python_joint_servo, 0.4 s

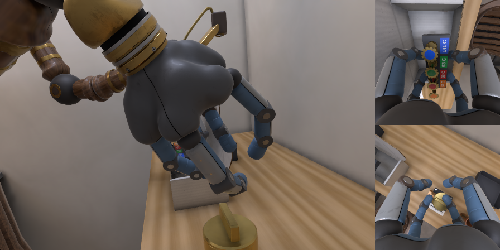R joints 35 5 -9 108 32 -89 85, 660 -368 207, 53 31 -79, -13 -89 -44, 46, tips 0 -33 179, 33 0 179, 0 33 179, -33 0 179. L joints -20 18 -6 86 1 -104 71, 621 1 118, -1 1 -100, -70 -71 0, 73, tips 0 46 178, 47 -4 178, 3 -46 177, -45 3 177. Torso joints 617. Base. Camera 575 -656 319, 10 98 -19, 99 -12 -11
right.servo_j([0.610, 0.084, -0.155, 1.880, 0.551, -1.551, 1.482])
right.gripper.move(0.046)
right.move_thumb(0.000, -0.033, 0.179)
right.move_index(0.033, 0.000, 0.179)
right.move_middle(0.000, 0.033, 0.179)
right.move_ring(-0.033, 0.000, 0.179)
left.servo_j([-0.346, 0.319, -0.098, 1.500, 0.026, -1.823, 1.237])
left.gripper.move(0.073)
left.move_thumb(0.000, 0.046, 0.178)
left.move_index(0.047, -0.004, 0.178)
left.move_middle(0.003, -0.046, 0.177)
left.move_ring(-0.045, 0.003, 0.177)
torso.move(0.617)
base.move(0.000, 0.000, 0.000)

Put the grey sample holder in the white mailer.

right.servo_j([0.610, 0.083, -0.155, 1.883, 0.551, -1.552, 1.482])
left.servo_j([-0.367, 0.349, -0.102, 1.460, 0.034, -1.804, 1.261])
left.gripper.move(0.058)
left.move_thumb(0.002, 0.029, 0.172)
left.move_index(0.022, 0.015, 0.167)
left.move_middle(-0.015, -0.023, 0.167)
left.move_ring(-0.022, -0.015, 0.167)
